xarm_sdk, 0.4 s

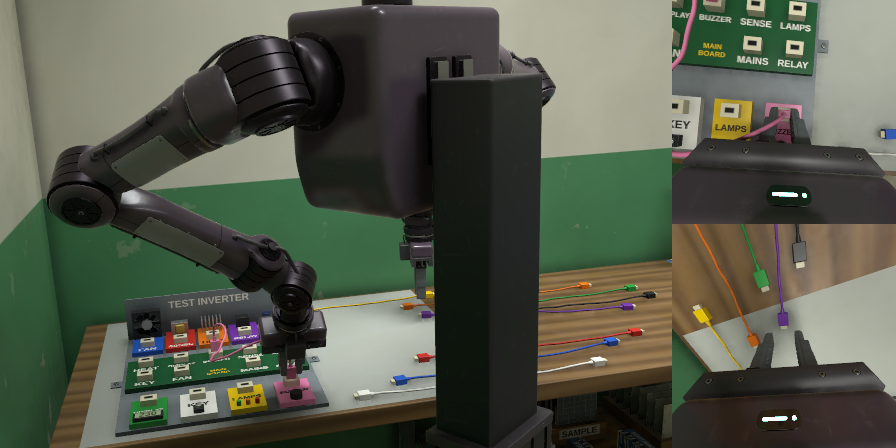R 338 -452 904, 0 0 -100, -67 74 0, 30. L 295 0 894, 40 -28 -88, -58 -82 0, 17. Base. Camera -612 840 1442, 66 -71 -23, -74 -67 -5
right.set_servo_cartesian([337.6, -452.3, 904.1, -180.0, 0.1, -138.0])
right.set_gripper_position(231)
left.set_servo_cartesian([295.2, 0.5, 893.6, -179.8, -28.9, -35.5])
left.set_gripper_position(129)
base.move(0.0, 0.0, 0.0)

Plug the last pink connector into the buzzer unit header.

right.set_servo_cartesian([338.3, -451.2, 898.8, -180.0, 0.1, -138.1])
left.set_servo_cartesian([295.1, 0.3, 892.7, -180.0, -28.7, -35.4])
left.set_gripper_position(0)
base.move(-0.1, 0.2, 0.0)
